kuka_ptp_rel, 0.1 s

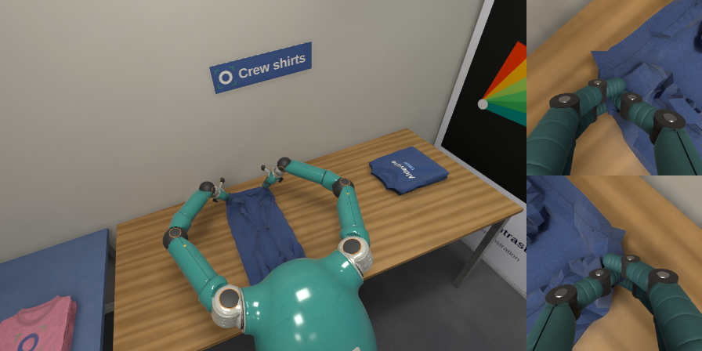R joints 108 54 -67 70 87 -61 84, 732 -114 89, 43 35 -83, 71 -70 7, 0, tips 0 0 145, 12 -3 145, -12 9 149. L joints 121 54 -90 68 -77 50 -97, 737 105 90, 43 -35 -83, -71 -70 -8, 0, tips 0 4 146, 12 2 145, -12 -8 148. Torso joints 361. Base. Camera -365 168 1185, 72 -18 -67, -34 -93 -11

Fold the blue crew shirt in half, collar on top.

R: PTP_REL {A1 0.09, A2 0.58, A3 0.47, A4 0.71, A5 0.65, A6 -0.58, A7 -0.91}
L: PTP_REL {A1 0.33, A2 0.07, A3 0.49, A4 -0.17, A5 0.83, A6 1.28, A7 -1.36}
